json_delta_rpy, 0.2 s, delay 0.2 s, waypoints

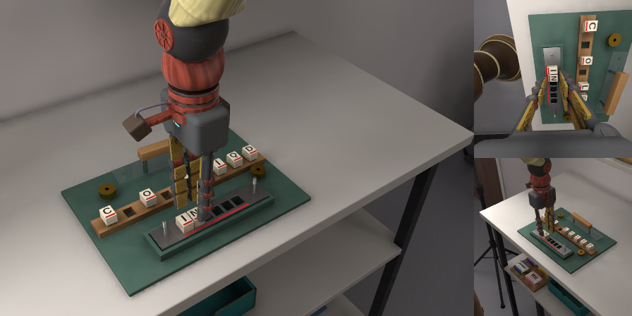R 553 100 70, 1 0 -100, 100 9 1, 31. Camera 69 340 597, 65 -42 -64, -52 -86 3

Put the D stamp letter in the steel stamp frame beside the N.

{"arm": {"position": {"x": 11.1, "y": -17.4, "z": 25.1}, "rotation": {"roll": 0.1, "pitch": 0.1, "yaw": 0.0}}}
